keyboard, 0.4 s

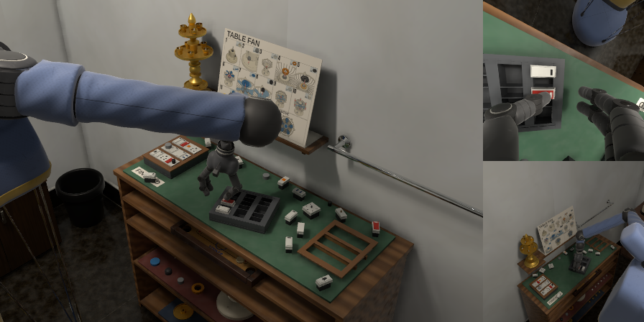R -93 1154 1503, -16 99 6, -91 -17 37, 48, tips 0 -34 175, 15 36 178, -15 36 178. Base. Camera 1238, -1 56 83, 100 1 0

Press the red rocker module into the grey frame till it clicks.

> f11 z6 thumb 0 -4 1
